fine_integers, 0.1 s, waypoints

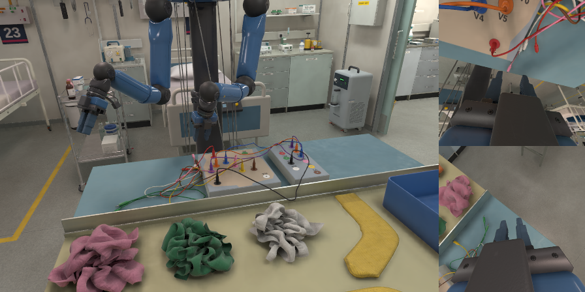R 432 -530 254, 45 -40 -80, -67 -75 0, 21. L 346 -105 141, -30 -16 -94, 20 -97 10, 40. Base. Camera 1483 -238 630, -89 17 -42, 20 98 -3
43235,-53042,25400,26002,-9887,8654,2089,34568,-10482,14062,29585,2806,-4871,3991,0,0,0

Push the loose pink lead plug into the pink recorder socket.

43218,-53059,25413,26009,-9886,8657,2089,33771,-14402,12062,30260,1745,-7888,3991,-1,59,5
